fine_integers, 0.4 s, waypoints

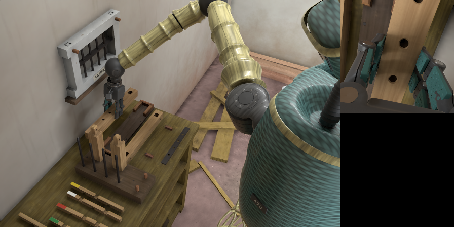R 295 -815 136, 14 6 -99, 51 -86 2, 44. Base. Camera 692 265 1214, -40 -60 -69, -86 52 4
29497,-81483,13601,-30050,-8214,-2315,4409,0,0,0

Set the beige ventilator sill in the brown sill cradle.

24012,-80510,7601,-29709,-8645,-2199,2872,36,-2,-4
